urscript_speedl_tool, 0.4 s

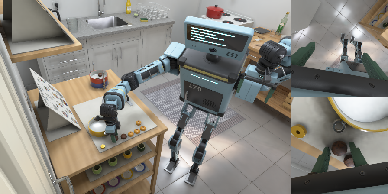R -125 941 809, 14 99 -1, 7 0 100, 46. L 513 535 740, 0 100 0, -85 0 53, 110. Base. Camera 970, 4 62 79, 100 -6 0

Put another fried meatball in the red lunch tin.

speedl(in_tool([0.001, 0.000, 0.009, 0.00, 0.00, 0.00]), a=5) # right
rq_move(149) # right
speedl(in_tool([0.000, 0.000, 0.000, 0.00, 0.00, 0.00]), a=5) # left
rq_move(0) # left
set_base([0.000, 0.000, 0.000])
